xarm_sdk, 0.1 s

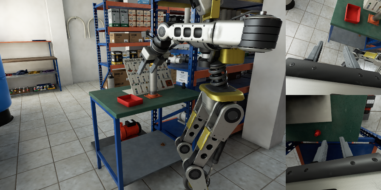R 170 -759 107, 4 4 -100, 68 -73 0, 34. L 373 192 287, 37 -53 -77, -82 -57 0, 56. Base. Camera 401 995 426, -1 -95 -30, -100 2 -2
right.set_servo_cartesian([170.1, -759.1, 106.7, -179.9, -3.1, 43.2])
right.set_gripper_position(260)
left.set_servo_cartesian([373.2, 191.8, 286.5, 180.0, -40.0, -55.0])
left.set_gripper_position(430)
base.move(0.0, 0.0, 0.0)

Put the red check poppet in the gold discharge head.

right.set_servo_cartesian([154.7, -745.6, 91.3, -179.9, -3.2, 35.1])
left.set_servo_cartesian([373.1, 192.0, 286.5, 180.0, -40.0, -55.0])
